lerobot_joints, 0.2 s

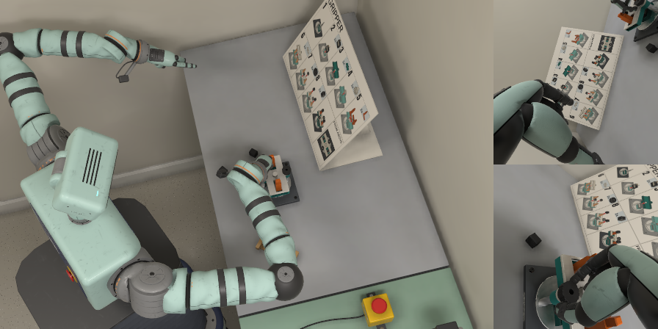R joints 77 51 -68 115 75 -82 83, 495 -67 90, -1 -1 -100, 91 41 -1, 17, tips 12 19 104, 13 60 105, 5 36 62. L joints 35 104 -23 126 92 -36 8, 478 301 224, 45 8 -89, -63 73 -26, 61, tips 13 11 103, 13 -89 104, 5 -37 63. Torso joints 246. Base. Camera 74 -784 1838, 21 40 -89, 81 -59 -7
{"right_j1.pos": 76.6, "right_j2.pos": 51.2, "right_j3.pos": -67.8, "right_j4.pos": 114.6, "right_j5.pos": 75.0, "right_j6.pos": -82.3, "right_j7.pos": 83.4, "right_grip.pos": 21, "right_thumb_x.pos": 12.1, "right_thumb_y.pos": 18.7, "right_thumb_z.pos": 103.9, "right_index_x.pos": 13.0, "right_index_y.pos": 59.9, "right_index_z.pos": 105.4, "right_middle_x.pos": 5.4, "right_middle_y.pos": 36.4, "right_middle_z.pos": 61.9, "left_j1.pos": 35.0, "left_j2.pos": 104.2, "left_j3.pos": -22.9, "left_j4.pos": 126.5, "left_j5.pos": 91.8, "left_j6.pos": -36.1, "left_j7.pos": 8.3, "left_grip.pos": 75, "left_thumb_x.pos": 12.8, "left_thumb_y.pos": 10.6, "left_thumb_z.pos": 103.2, "left_index_x.pos": 13.0, "left_index_y.pos": -88.8, "left_index_z.pos": 103.9, "left_middle_x.pos": 4.7, "left_middle_y.pos": -36.8, "left_middle_z.pos": 63.0, "t1.pos": 245.7, "forward.pos": 0.0, "left.pos": 0.0, "turn_left.pos": 0.0}

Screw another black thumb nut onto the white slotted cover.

{"right_j1.pos": 74.0, "right_j2.pos": 54.1, "right_j3.pos": -64.8, "right_j4.pos": 110.2, "right_j5.pos": 84.6, "right_j6.pos": -66.3, "right_j7.pos": 45.3, "right_grip.pos": 21, "right_thumb_x.pos": 13.1, "right_thumb_y.pos": 18.7, "right_thumb_z.pos": 104.9, "right_index_x.pos": 13.0, "right_index_y.pos": 59.0, "right_index_z.pos": 105.3, "right_middle_x.pos": 5.4, "right_middle_y.pos": 36.5, "right_middle_z.pos": 62.1, "left_j1.pos": 35.1, "left_j2.pos": 104.1, "left_j3.pos": -22.9, "left_j4.pos": 126.5, "left_j5.pos": 91.8, "left_j6.pos": -36.2, "left_j7.pos": 8.3, "left_grip.pos": 75, "left_thumb_x.pos": 12.7, "left_thumb_y.pos": 10.2, "left_thumb_z.pos": 103.3, "left_index_x.pos": 12.9, "left_index_y.pos": -89.0, "left_index_z.pos": 104.2, "left_middle_x.pos": 4.7, "left_middle_y.pos": -36.7, "left_middle_z.pos": 62.9, "t1.pos": 245.7, "forward.pos": 0.0, "left.pos": 0.1, "turn_left.pos": 0.0}
